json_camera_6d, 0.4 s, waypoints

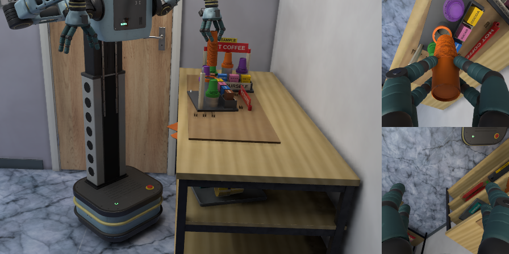R -414 -297 1459, -6 92 39, 67 -25 69, 112, tips 19 -66 131, 19 66 131, -19 66 131, -19 -66 131. L 100 -403 1778, 5 96 26, 82 -19 55, 21, tips 19 19 131, 19 -18 131, -19 -19 131, -19 20 131. Base. Camera 619, 6 -92 -39
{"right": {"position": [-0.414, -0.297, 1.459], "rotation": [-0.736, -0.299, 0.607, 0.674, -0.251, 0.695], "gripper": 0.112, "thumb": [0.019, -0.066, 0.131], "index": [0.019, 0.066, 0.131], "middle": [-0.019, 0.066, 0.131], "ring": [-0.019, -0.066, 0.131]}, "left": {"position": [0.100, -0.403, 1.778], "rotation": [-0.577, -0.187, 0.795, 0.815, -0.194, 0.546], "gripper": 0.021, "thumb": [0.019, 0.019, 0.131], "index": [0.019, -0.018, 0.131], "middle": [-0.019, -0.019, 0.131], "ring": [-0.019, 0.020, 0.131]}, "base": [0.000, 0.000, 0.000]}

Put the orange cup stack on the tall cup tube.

{"right": {"position": [-0.414, -0.298, 1.460], "rotation": [-0.736, -0.299, 0.607, 0.674, -0.250, 0.695], "gripper": 0.112, "thumb": [0.019, -0.066, 0.131], "index": [0.019, 0.066, 0.131], "middle": [-0.019, 0.066, 0.131], "ring": [-0.019, -0.066, 0.131]}, "left": {"position": [0.094, -0.357, 1.787], "rotation": [-0.578, -0.178, 0.797, 0.815, -0.185, 0.549], "gripper": 0.006, "thumb": [0.019, 0.013, 0.129], "index": [0.019, -0.007, 0.127], "middle": [-0.019, -0.006, 0.126], "ring": [-0.019, 0.006, 0.127]}, "base": [0.000, 0.000, 0.000]}
